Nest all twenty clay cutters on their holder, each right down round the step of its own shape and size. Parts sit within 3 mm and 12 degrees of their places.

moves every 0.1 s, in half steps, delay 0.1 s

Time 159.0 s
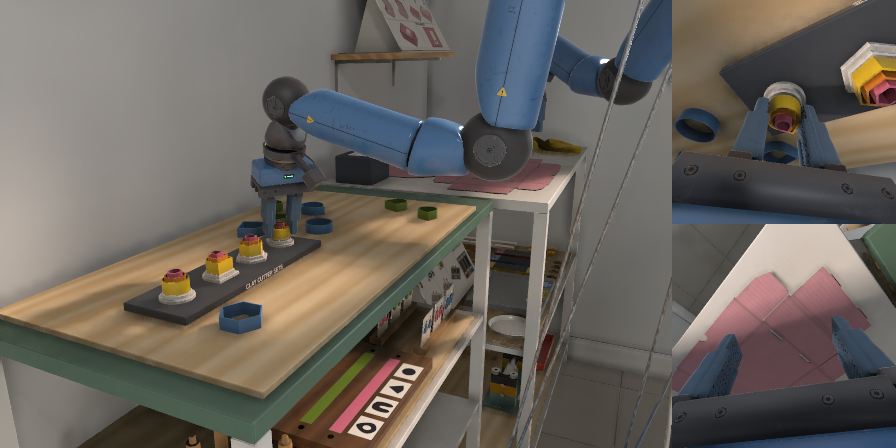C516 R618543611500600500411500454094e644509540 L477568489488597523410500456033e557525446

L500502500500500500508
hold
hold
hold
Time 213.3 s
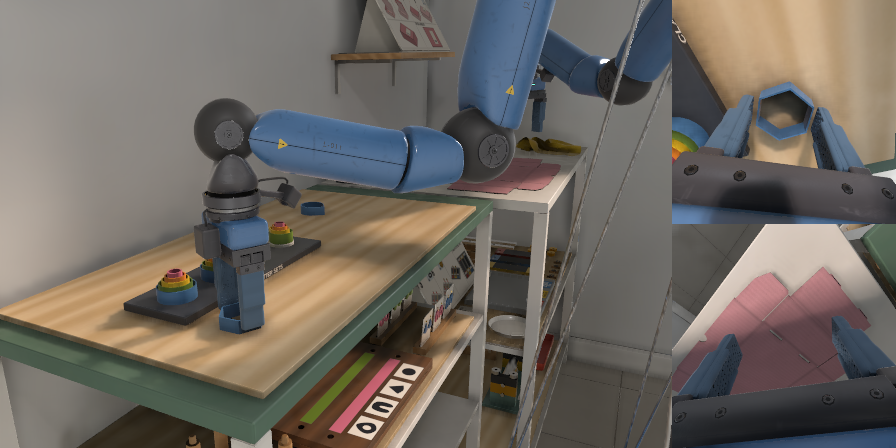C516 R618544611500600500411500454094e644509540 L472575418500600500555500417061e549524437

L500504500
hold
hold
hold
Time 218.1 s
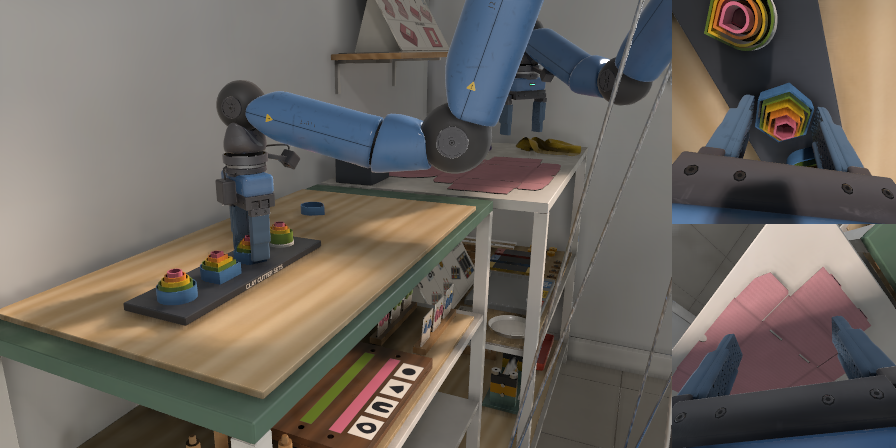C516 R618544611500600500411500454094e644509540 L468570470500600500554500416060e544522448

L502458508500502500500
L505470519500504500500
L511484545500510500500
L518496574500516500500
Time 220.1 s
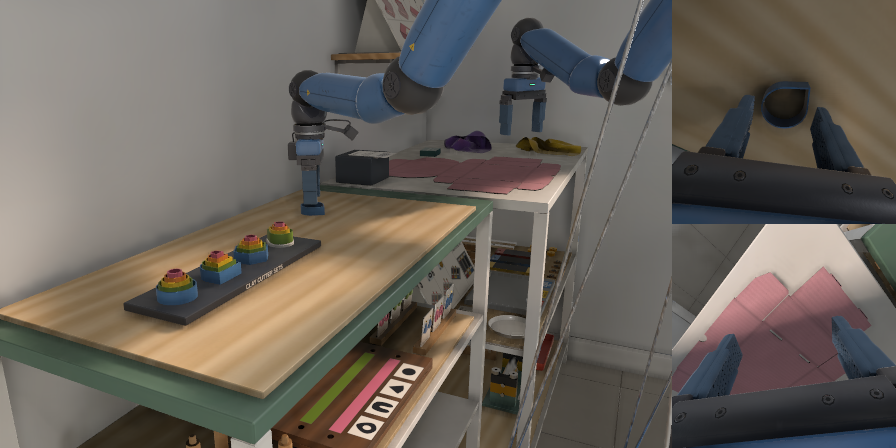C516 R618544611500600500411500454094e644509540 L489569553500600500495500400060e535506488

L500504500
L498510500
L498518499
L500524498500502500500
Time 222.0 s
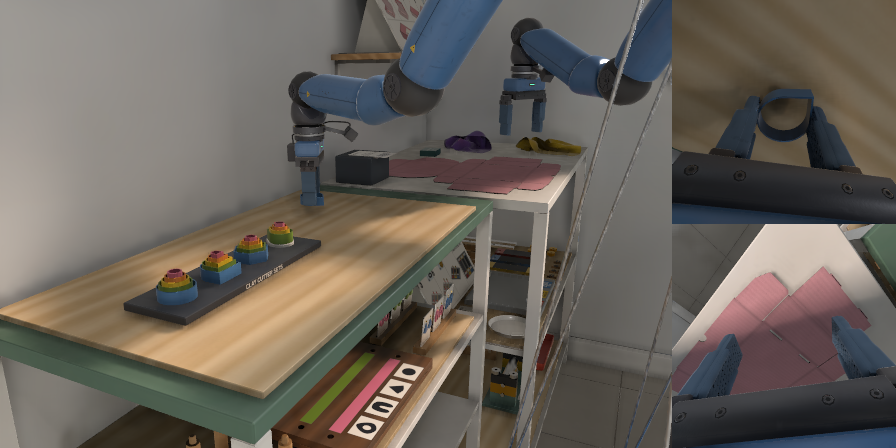C516 R618544612500600500411500454094e644509540 L489566552500600500486500401050e535507486

L493454454500558500500
L490474443498572500500
L489490439498580500500
L488498435500584500500
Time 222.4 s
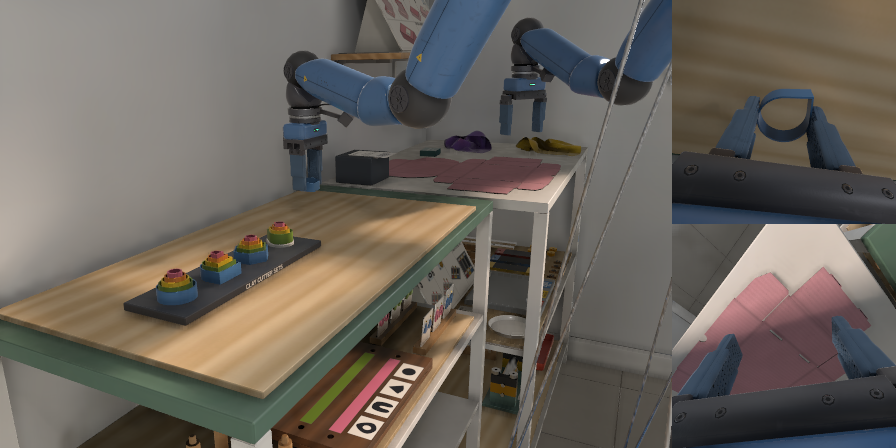C516 R618544611500600500411500454094e644509540 L487560540500600500439500421050e537512478

L488500435500586500500
L490500436498586500500
L490500436498584500500
L490500435498584500500
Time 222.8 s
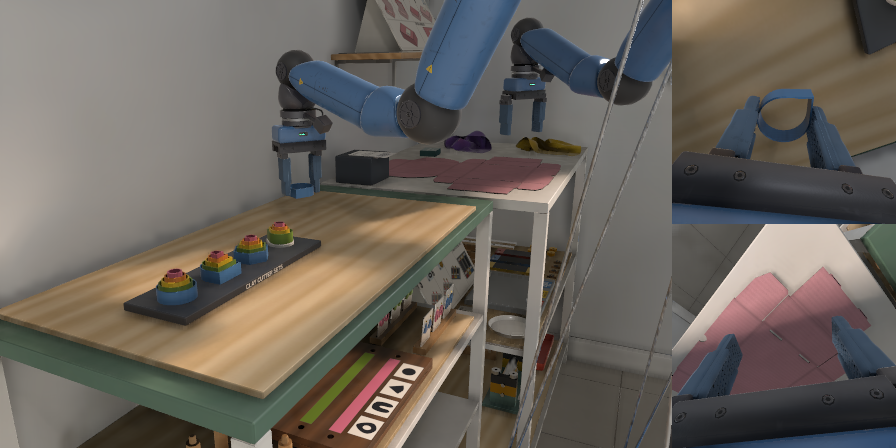C516 R618544611500600500411500454094e644509540 L484560526500600500403500474050e539517470

L488500437500586500500
L488500437500586500500
L490502435500586500500
L490502435498586500500
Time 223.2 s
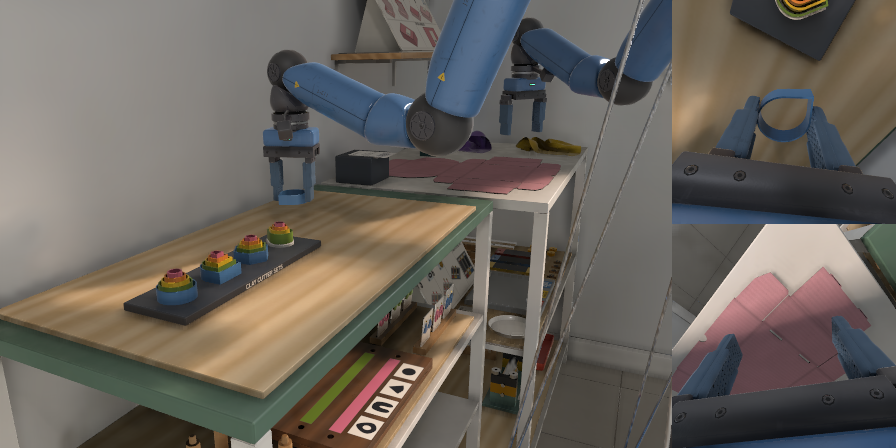C516 R618544611500600500411500454094e644509540 L482560513500600501405500530050e541519464

L488500437498584500500
L488502437500584500500
L490504436500584500500
L490502443500578500500
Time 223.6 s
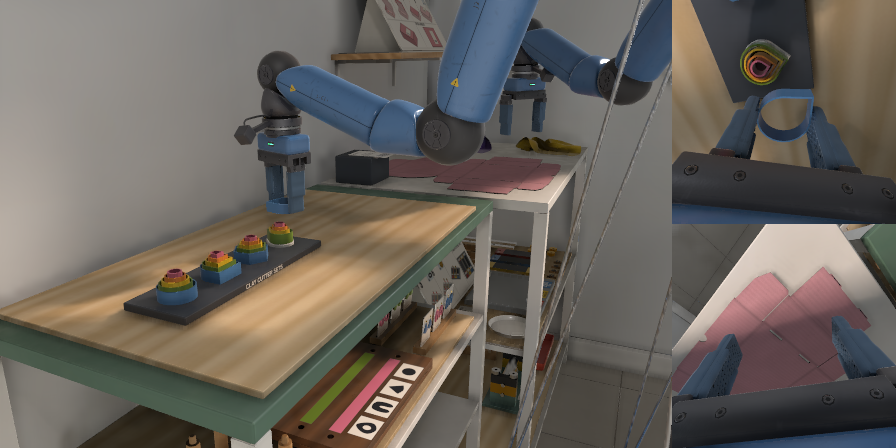C516 R618544611500600500411500454094e644509540 L479560497500600501448500586050e545522456

L492502451498568500500
L493502465498548500500
L497500478500528500500
L500500490500514500500
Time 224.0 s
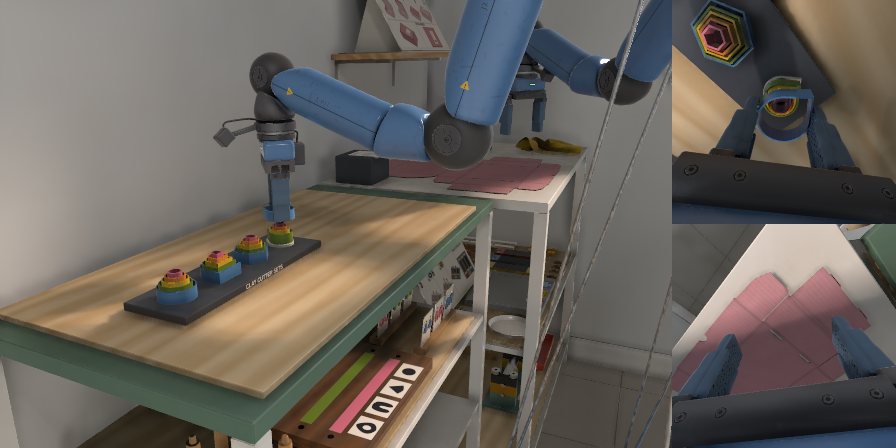C516 R618544611500600500411500454094e644509540 L478561489500600500484500599050e546522453

hold
hold
L500504502
L500510502
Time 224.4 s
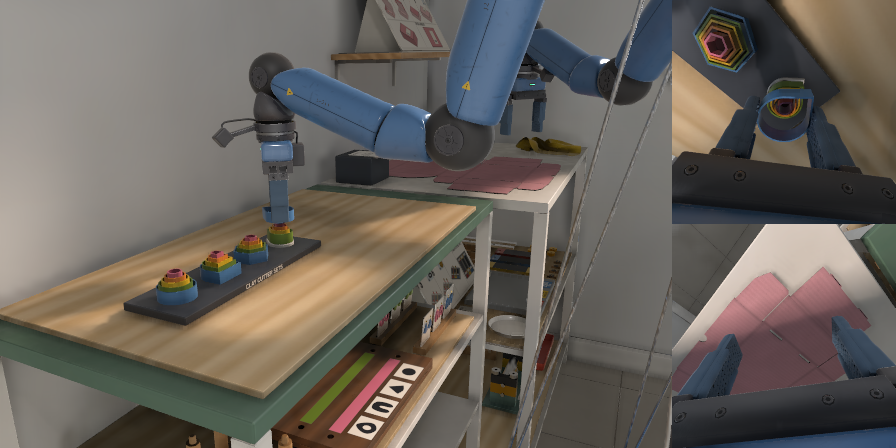C516 R618544611500600500411500454094e644509540 L478561489500600500486500599050e546522453

L500522502
L502532500
L500534500
L500530500
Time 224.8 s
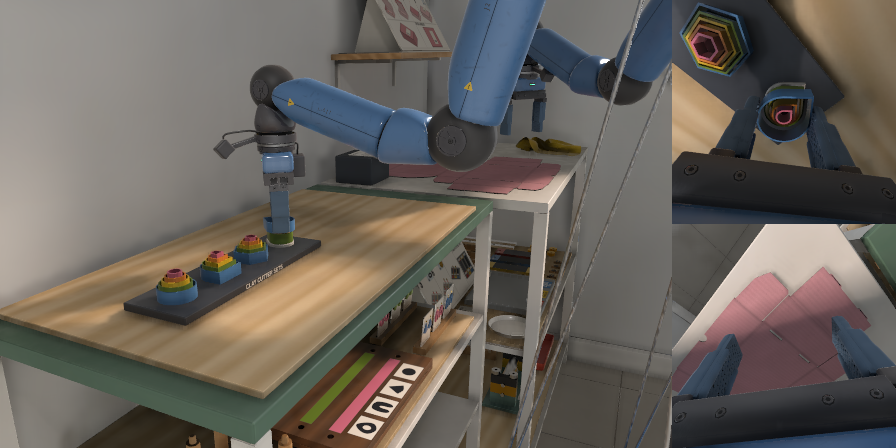C516 R618544611500600500411500454094e644509540 L478568489500600500486500599050e547523452

L500522500
L500516500
L500510500
L500506500500500500510
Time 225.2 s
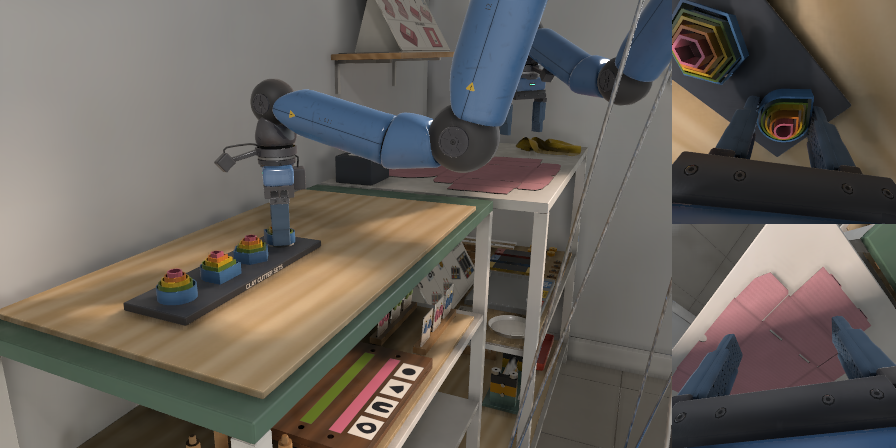C516 R618544611500600500411500454094e644509540 L478571489500600500486500599050e548523452

L500504500500500500508
hold
hold
hold
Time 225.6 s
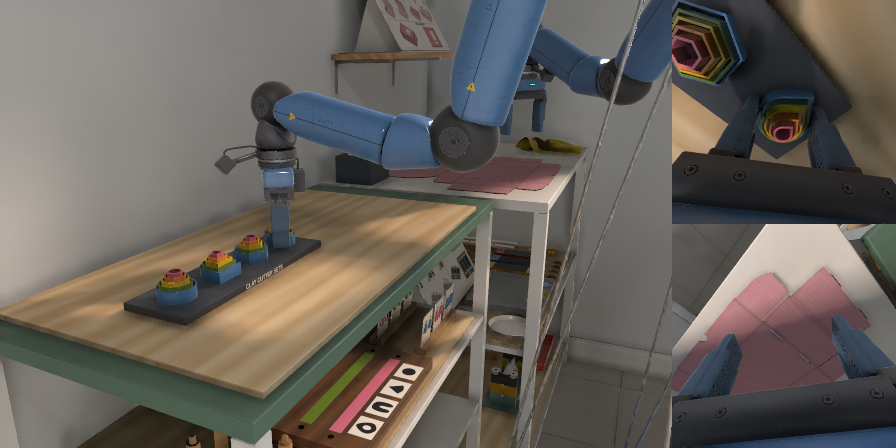C516 R618544611500600500411500454094e644509540 L478572489500600500486500599058e548523452

hold
hold
hold
L501486498
L502472500
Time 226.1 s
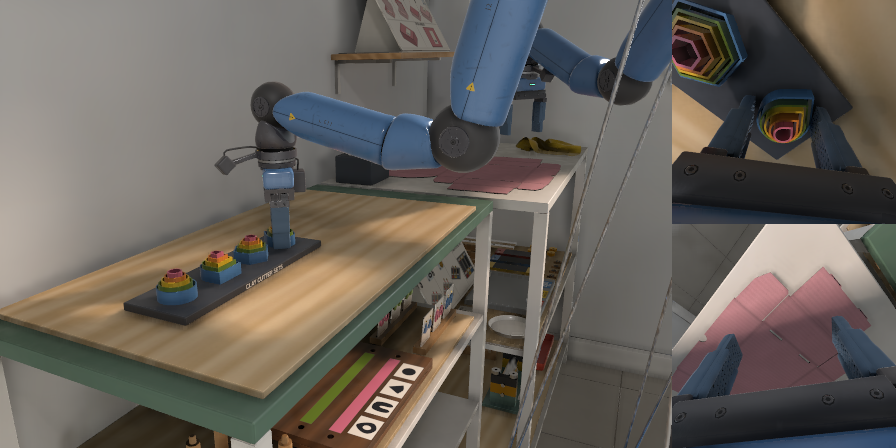C516 R618544611500600500411500454094e644509540 L478571489500600500486500599058e548523452

L498450500
L495432503500500500536
L475430515
L454442530
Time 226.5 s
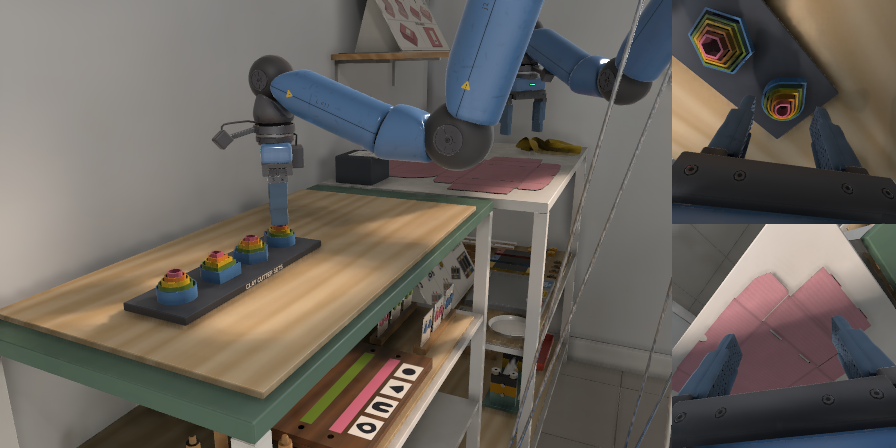C516 R618543611500600500411500454094e644509540 L476558491500600500486500599068e543522454

L434464551
L427484570
L456494581
L501498586
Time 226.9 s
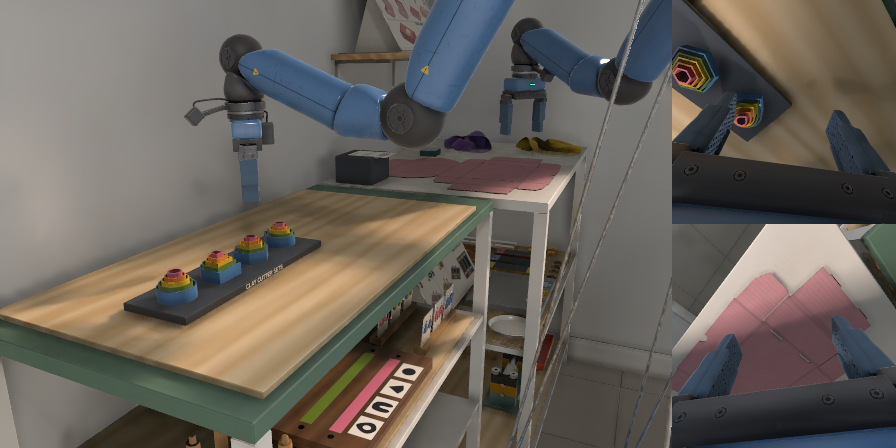C516 R618544611500600500411500454094e644509540 L463553502501600500486500599094e531516462

L545498582
L571496569
L565498548
L544500528
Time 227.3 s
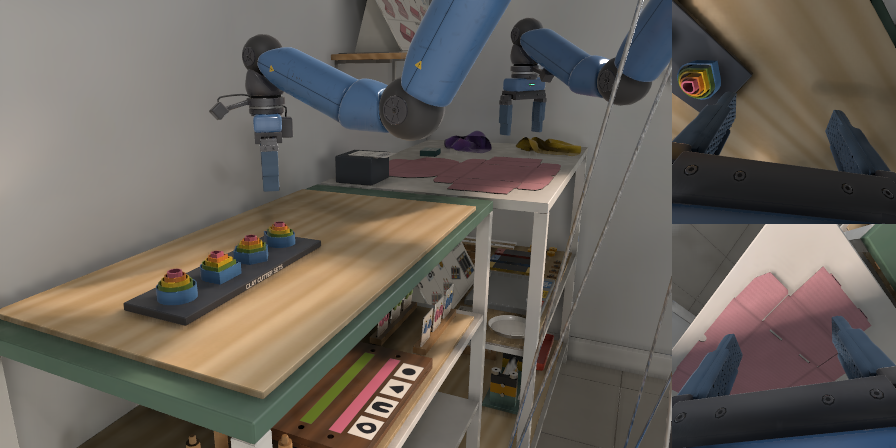C516 R618544612500600500411500454094e644509540 L475553520500600499486500599094e533514470

L520502514
hold
hold
hold
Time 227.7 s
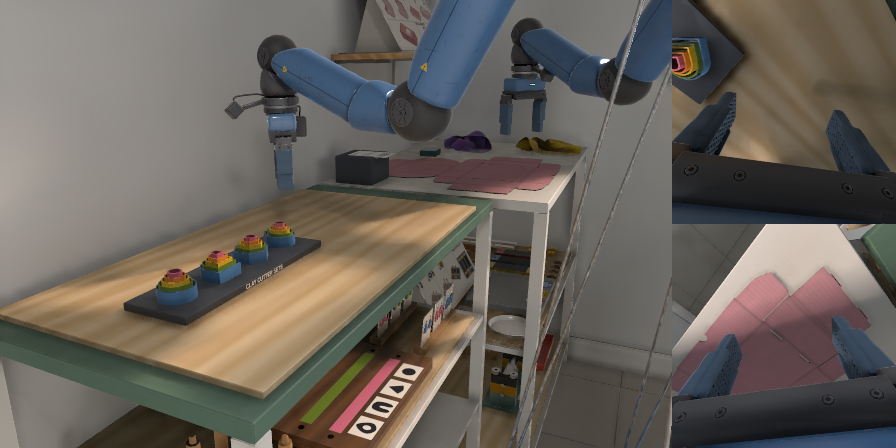C516 R618544611500600500411500454094e644509540 L477553522500600500486500599094e535515470

hold
hold
hold
hold
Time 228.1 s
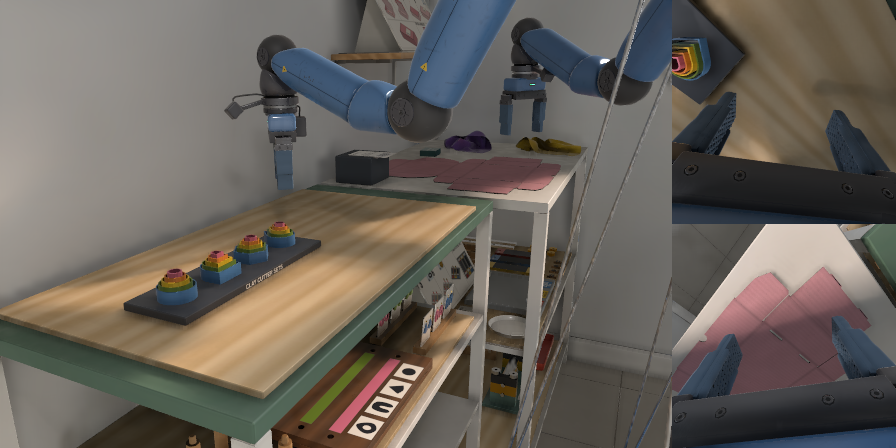C516 R618544611500600500411500454094e644509540 L477553522500600500486500599094e535515470

hold
hold
hold
hold
hold
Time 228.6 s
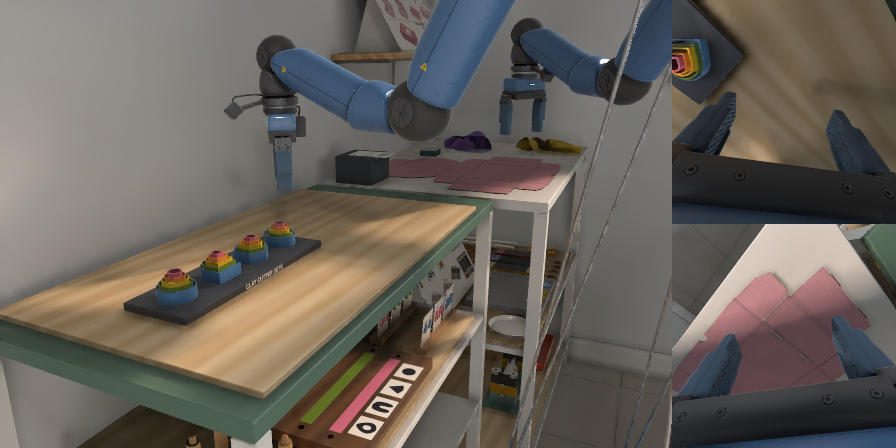C516 R618544611500600500411500454094e644509540 L477553522500600500486500599094e535515470

hold
hold
hold
hold
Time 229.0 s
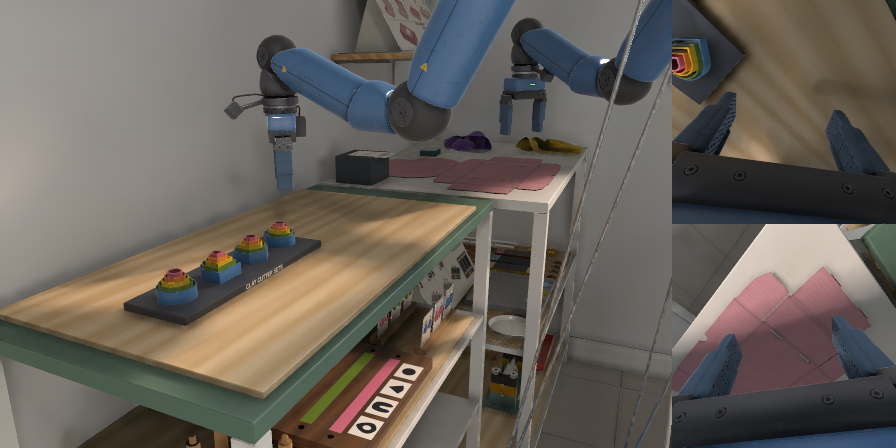C516 R618544611500600500411500454094e644509540 L477553522500600500486500599094e535515470

done
